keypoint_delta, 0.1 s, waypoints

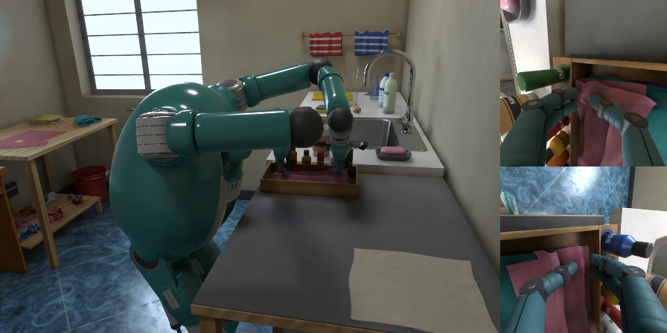R 101 477 1280, 12 84 53, 21 -55 81, 17, tips 0 -18 145, 12 16 146, -12 16 146. L 284 472 1237, 14 83 53, -20 55 -81, 17, tips 0 17 145, 12 -16 146, -12 -16 146. Base. Camera 524, -1 35 94, 100 4 0

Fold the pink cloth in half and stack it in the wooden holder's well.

R500494499499504493501500501t500499500i500502500m500501500 L499495500498503494500499502t500501500i500499501m500499500 B500500500
